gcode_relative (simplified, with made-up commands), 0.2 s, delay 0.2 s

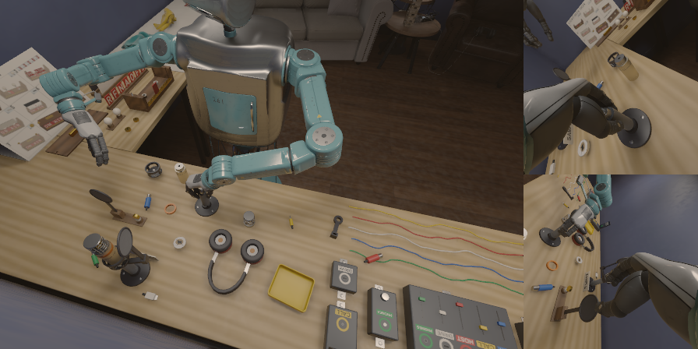R 489 -296 251, 39 3 -92, 43 88 21, 46, tips 15 16 124, 21 77 126, 4 78 126. L 439 -13 81, -1 -1 -100, -1 100 -1, 19, tips 16 -29 124, 20 -63 126, 4 -62 125. Base. Camera 834 302 823, -58 -15 -80, -26 97 0

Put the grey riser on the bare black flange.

T1 G91 G1 X0.0 Y0.0 Z0.0 A0.0 B0.0 C0.0 S46.3
T2 G91 G1 X0.1 Y0.2 Z0.7 A-0.2 B-0.3 C-21.4 S3.8
